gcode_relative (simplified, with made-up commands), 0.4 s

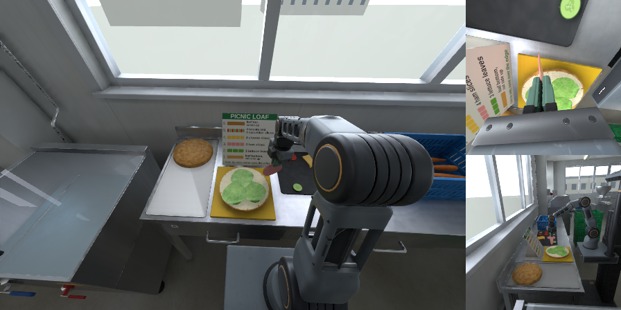R 471 1 144, 1 -1 -100, -94 -35 -1, 4. Base. Camera 20 170 648, 70 3 -72, 4 -100 0

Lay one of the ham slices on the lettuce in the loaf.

G91 G1 X-20.3 Y88.6 Z-3.0 A0.1 B-0.3 C-11.2 S5.7
